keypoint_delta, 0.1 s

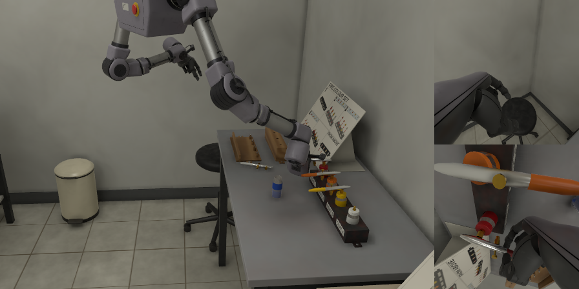R 358 727 1462, 39 2 92, -9 100 2, 1, tips 15 33 107, 21 54 110, 5 45 62, -12 43 56, -28 40 50. L -88 573 2070, 47 88 -4, -8 0 -100, 28, tips 15 -17 125, 23 -76 126, 5 -43 74, -11 -40 66, -27 -38 59. Base. Camera 826, 1 42 91, 100 -1 0

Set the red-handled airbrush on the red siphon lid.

R499501500498507501500498500t501502499i500498499m500500500r500500500l500500500 L500500500501500504500500495t500500500i500500500m500500499r500500500l500500500 B500500500
